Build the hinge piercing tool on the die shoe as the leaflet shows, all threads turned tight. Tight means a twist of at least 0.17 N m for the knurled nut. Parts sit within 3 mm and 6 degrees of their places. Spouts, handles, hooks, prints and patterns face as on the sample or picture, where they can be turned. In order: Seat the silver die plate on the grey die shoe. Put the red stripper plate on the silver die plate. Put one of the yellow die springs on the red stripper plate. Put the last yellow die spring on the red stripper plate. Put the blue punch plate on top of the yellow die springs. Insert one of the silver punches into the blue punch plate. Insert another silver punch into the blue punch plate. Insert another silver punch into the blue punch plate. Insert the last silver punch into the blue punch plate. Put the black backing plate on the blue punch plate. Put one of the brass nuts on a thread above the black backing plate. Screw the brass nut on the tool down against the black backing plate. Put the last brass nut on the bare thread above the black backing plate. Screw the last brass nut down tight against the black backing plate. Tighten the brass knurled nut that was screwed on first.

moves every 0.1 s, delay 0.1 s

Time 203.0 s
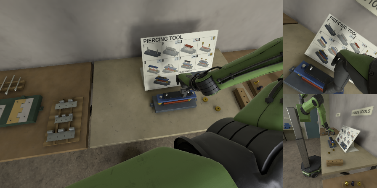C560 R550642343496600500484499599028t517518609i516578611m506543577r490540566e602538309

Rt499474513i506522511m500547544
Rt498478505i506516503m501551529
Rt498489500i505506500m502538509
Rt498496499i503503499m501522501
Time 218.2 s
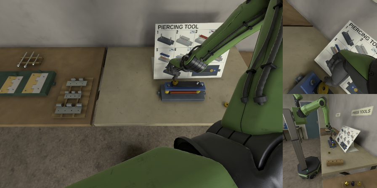C560 R544639364501600499476501597034t516525624i524574625m506574626r490540566e576524326

R510500492501498501500t497494501
R507500489t498493501
R504500487501498501500t500493501
R499499487t501493501
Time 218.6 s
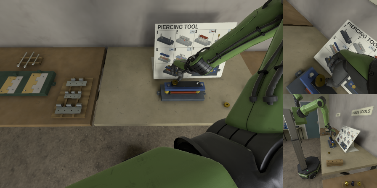C560 R547639361500600500473500596038t511521624i524574625m506574626r490540566e587527320

R496499488t503495500
R492500490500501500500t503497500
R490501493t504499500
R489501497499501499500t502502500
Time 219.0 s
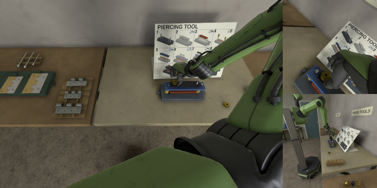C560 R545639357500600500473500596044t514515624i524574625m506574626r490540566e588527320

R488501500499502499500t502503500
R488499504499502499500t502505500
R489499507t501505500
R493500510500501499500t501506500
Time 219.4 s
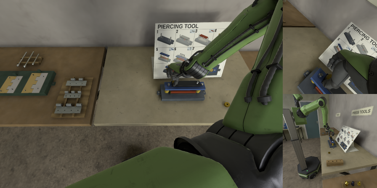C560 R540638357501600499475501597043t517516625i524574625m506574626r490540566e577524326

R496500512
R500500513t499504499
R504500512t497504499
R508500510t496502499
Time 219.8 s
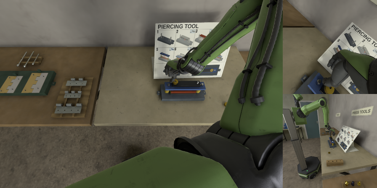C560 R540639362501600499476501597038t518521624i524574625m506574626r490540566e573523328

R511499507t495500500
R513499504t495498500
R513500499t495497500
R512500495500499500500t496495501
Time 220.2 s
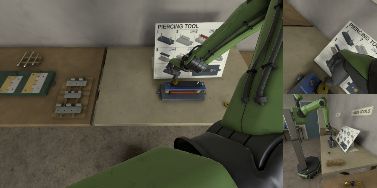C560 R544639365501600500476501597034t515525623i524574625m506574626r490540566e578524325

R510499491500498501500t497494501
R507499488t498493501
R504500487500498500500t500493501
R500500487500499500500t502493501
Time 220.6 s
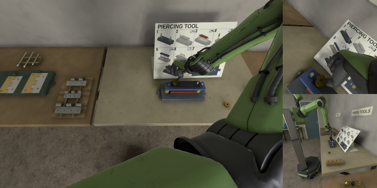C560 R547639361500600500473500596038t511521624i524574625m506574626r490540566e585526321

R496499488t503495500
R493499490t503499500
R490500493499501499500t503502500
R489500497t502503500
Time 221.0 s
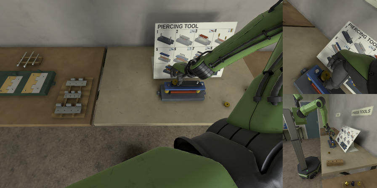C560 R545639357500600500473500596044t514516625i524574625m506574626r490540566e586527321

R488500500499502499500t501504500
R488500504499502499500t502505500
R490500507t501506499
R493500511
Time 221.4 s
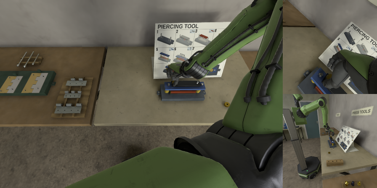C560 R541639357501600499475501597043t515516625i524574625m506574626r490540566e579525325

R496499513500501500500t500506499
R500499513
R504500512t498505499
R508500511
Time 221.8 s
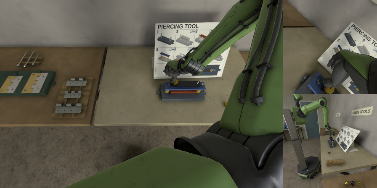C560 R540639362501600499476501597039t518520624i524574625m506574626r490540566e573523328

R511500508t496502500
R513500504t495499500
R513500500500499500500t495497501
R512499495t495495501
